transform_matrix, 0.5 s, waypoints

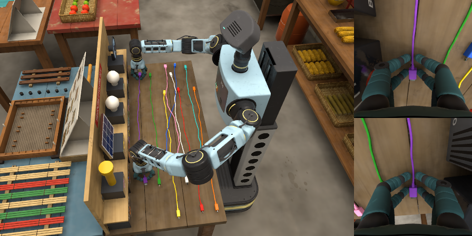R 505 -436 16, 0 0 -100, 99 -10 0, 7, tips 19 -11 131, 19 12 131, -19 16 132, -19 -16 132. L 493 236 15, 0 0 -100, -99 -12 -1, 7, tips 19 11 131, 19 -12 131, -19 -17 132, -19 16 132. Base. Camera 398 857 1229, -6 -61 -79, -100 10 0
right matrix: 0.100 0.995 0.002 0.505 0.995 -0.100 -0.001 -0.436 -0.001 0.002 -1.000 0.016; gripper: 0.007; thumb: 0.019 -0.011 0.131; index: 0.019 0.012 0.131; middle: -0.019 0.016 0.132; ring: -0.019 -0.016 0.132
left matrix: 0.120 -0.993 0.005 0.493 -0.993 -0.120 0.003 0.236 -0.002 -0.005 -1.000 0.015; gripper: 0.007; thumb: 0.019 0.011 0.131; index: 0.019 -0.012 0.131; middle: -0.019 -0.017 0.132; ring: -0.019 0.016 0.132
base: 0.000 0.000 0.000

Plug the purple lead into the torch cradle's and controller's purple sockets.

right matrix: 0.100 0.995 0.001 0.505 0.995 -0.100 0.000 -0.436 0.000 0.001 -1.000 0.015; gripper: 0.000; thumb: 0.019 -0.002 0.131; index: 0.019 0.003 0.131; middle: -0.019 0.015 0.131; ring: -0.019 -0.015 0.131
left matrix: 0.120 -0.993 0.004 0.494 -0.993 -0.120 0.002 0.237 -0.002 -0.005 -1.000 0.015; gripper: 0.000; thumb: 0.019 0.002 0.131; index: 0.019 -0.004 0.131; middle: -0.019 -0.017 0.131
